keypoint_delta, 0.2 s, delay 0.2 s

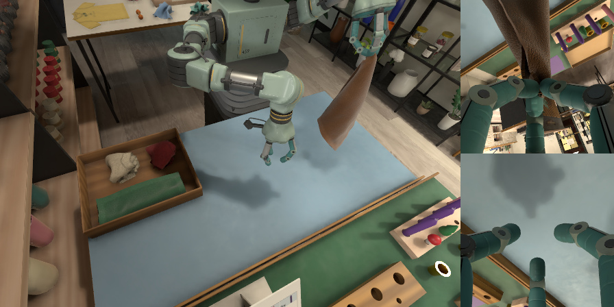R 177 582 417, 7 98 -19, 71 8 70, 40, tips 0 -28 147, 24 14 146, -24 14 146. L 402 303 581, 23 81 -54, 92 1 40, 1, tips 0 11 144, 7 -2 142, -3 -5 142. Base. Camera 742, 5 81 59, 100 -6 0

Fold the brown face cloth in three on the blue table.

R496501498504501503498500497t500501500i500500500m500500500 L495500497497500499505500502t500489494i487506492m511510491 B500503499
